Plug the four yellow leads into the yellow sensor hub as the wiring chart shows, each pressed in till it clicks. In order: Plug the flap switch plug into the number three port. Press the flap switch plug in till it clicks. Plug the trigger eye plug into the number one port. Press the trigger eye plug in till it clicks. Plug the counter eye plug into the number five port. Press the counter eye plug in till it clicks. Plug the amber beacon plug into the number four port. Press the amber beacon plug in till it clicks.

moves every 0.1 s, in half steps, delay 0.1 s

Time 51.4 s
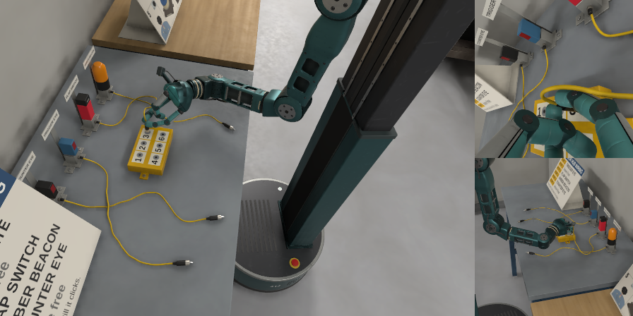C553 R455692425425543449536590524017t500529607i509505654m491505654e559664428

hold
R500502496
R498506494
R498512494t500500501i498499499m502499499
R498518498t500500502i497498498m503498498
R500522498i495497497m505497497
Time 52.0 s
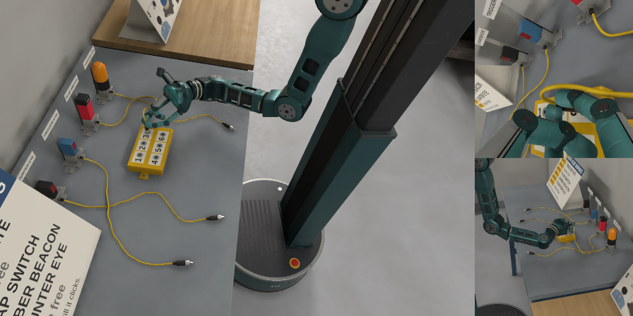C553 R454692424425542449535591523017t500529605i509505653m491505653e559664428

R500526498i493496496m507496496
R500528498i491495495m509495495
R498526498t500500498i490494494m510494494
hold
R500520498
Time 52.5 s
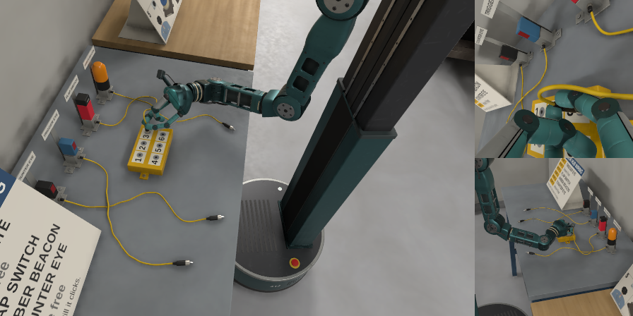C553 R454694424425541449534591523017t500529606i509505653m491505653e558664428

R500514498
R500506498
R500498498
R500492498
R500492500
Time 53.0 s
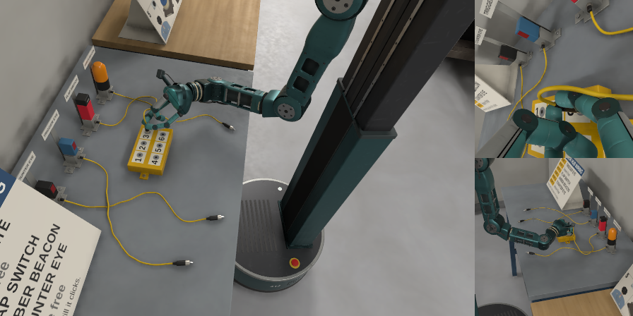C553 R454694424425543449535590524017t500529605i509505653m491505653e559665428

Rt500500502i497498500m503498500
Ri495497499m504497499
Rt500500499i493496498m507496498
Ri490494496m510494496
Ri488493494m512493494
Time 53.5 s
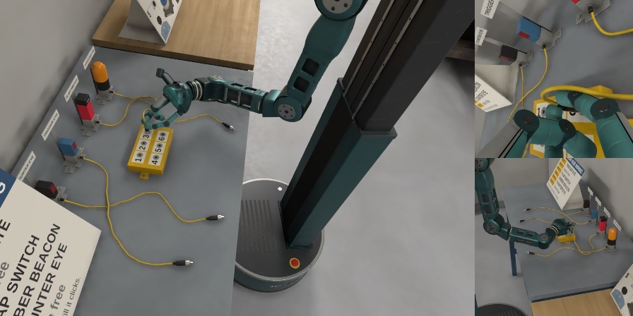C553 R454693424425543449536590524018t500529605i510506654m490506654e559664428

Ri498499497m501499497
Rt500500501i503502498m496502498
Ri508505499m491505499
Rt500500502i509505500m491505500
Ri505503501m495503501
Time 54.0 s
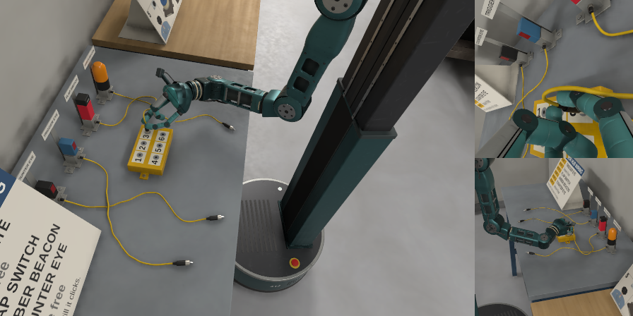C553 R454693424425543449535590524025t500529605i514508653m486508653e559664428

Ri501500500m501500500
Ri498499500
Ri498499499
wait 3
R506498504
R514492508m500500499
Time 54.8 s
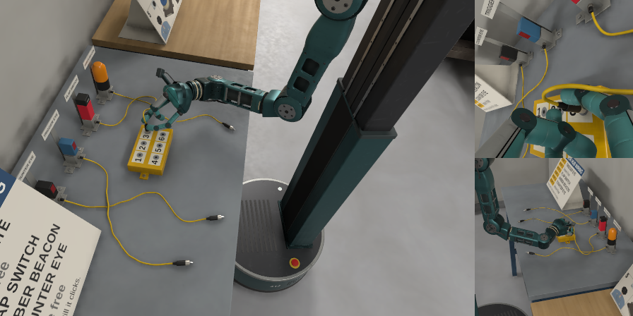C553 R454693424425543449536590524026t500529607i515509652m485509653e559664428

R526486512502498502500
R534480512508496508500
R540480502520490522500
R542482486532484536500
R540484466544476550500
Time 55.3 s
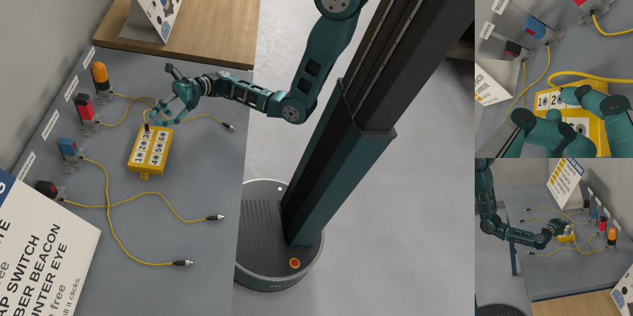C553 R461689427424541449528591531026t500529606i515509652m485509652e563665425

R536486450549472558500
R533488438549468564500
R529490428547466568500
R525492420543464568500
R521496412541460568500
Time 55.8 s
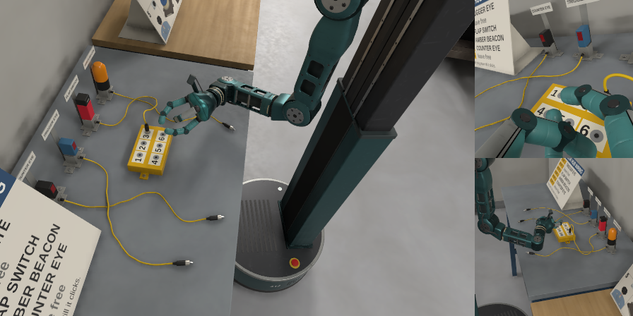C553 R472685411421518442464564568027t500529606i515509652m485509652e565665425

R517502406539458568500
R517504404535456570500
R517506402531454570500
R517510404529454570500
R517510408527452570500
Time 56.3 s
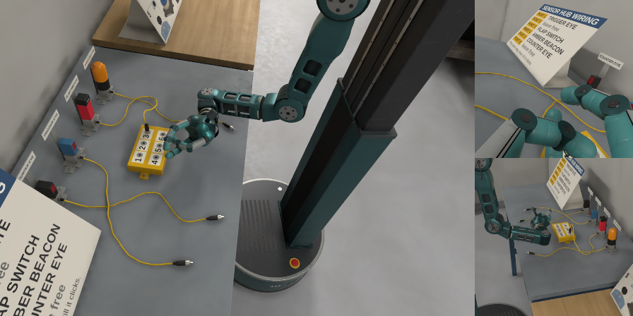C553 R477685385444495417417502556026t500529606i515509652m485509652e554664427

R517510412525452570500
R517510420523450570500
R517510428521450572500
R515508434519448570500
R513508440517446568500
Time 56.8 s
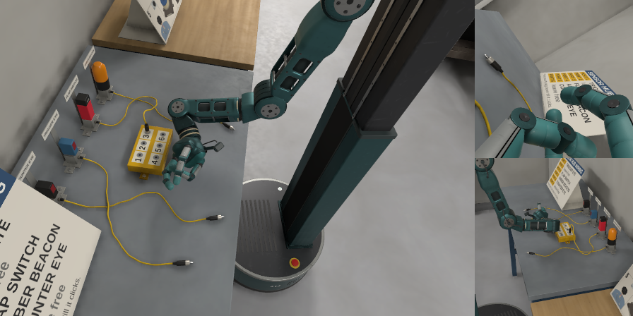C553 R484687364490492401422438513026t500529607i515509653m485509652e537660424

R511510446515444568500
R509512448515444566500
R506510450515442564500
R506510452517440562500
R504510452517438562500
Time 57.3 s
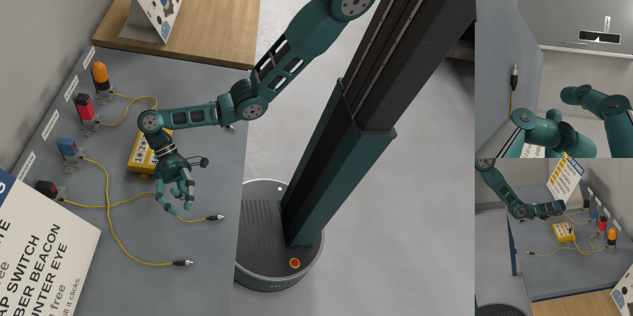C553 R488691350541515410476406474027t500529606i515509653m485509652e521652412

R504512452515436560500
R502510452515434558500
R500510452515434556500
R498510452513434556500
R498510452513432554500
